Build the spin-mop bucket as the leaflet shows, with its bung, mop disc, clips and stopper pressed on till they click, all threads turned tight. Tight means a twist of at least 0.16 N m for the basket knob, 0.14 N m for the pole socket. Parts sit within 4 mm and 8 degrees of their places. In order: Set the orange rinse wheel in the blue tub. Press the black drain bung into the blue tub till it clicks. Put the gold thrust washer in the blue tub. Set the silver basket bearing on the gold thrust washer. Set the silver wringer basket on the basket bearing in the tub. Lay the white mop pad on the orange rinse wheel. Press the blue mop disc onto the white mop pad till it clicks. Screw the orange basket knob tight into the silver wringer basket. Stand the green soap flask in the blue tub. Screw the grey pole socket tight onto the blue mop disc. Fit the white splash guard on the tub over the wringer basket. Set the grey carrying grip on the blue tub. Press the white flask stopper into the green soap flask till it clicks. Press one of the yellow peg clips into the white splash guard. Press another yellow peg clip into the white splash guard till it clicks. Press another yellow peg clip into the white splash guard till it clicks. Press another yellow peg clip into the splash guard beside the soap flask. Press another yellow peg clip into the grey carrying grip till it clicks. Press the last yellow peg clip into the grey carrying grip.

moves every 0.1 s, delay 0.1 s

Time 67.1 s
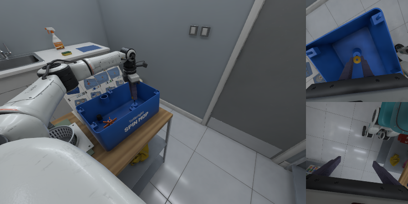C540 R595563233500600500417500556128e620523168 L470609391500600500550500413029e424543332 E534540

L500501500
L500503500
L500505500
L500506500499500500500
L500506500
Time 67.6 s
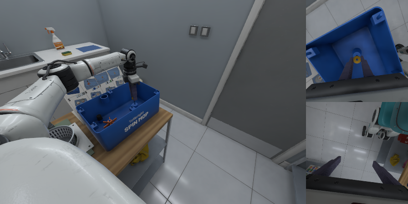C540 R595563233500600500417500556128e620523168 L470611391500600500550500413029e424544332 E534540

L501505500
L500505500
L499506500
L500506500
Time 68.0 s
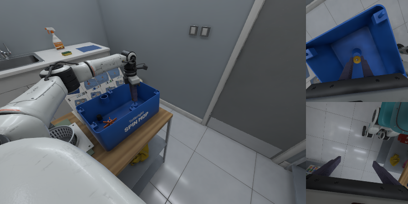C540 R595563233500600500417500556128e620523168 L470613391500600499550499413029e424545332 E534540

L500505500
L500505500
L500506500
L500506500
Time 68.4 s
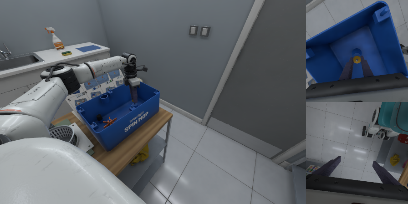C540 R595563233500600500417500556128e620523168 L470616391500600499550499413029e424545332 E534540

L500506500
L500507500
L500500500
L500500500
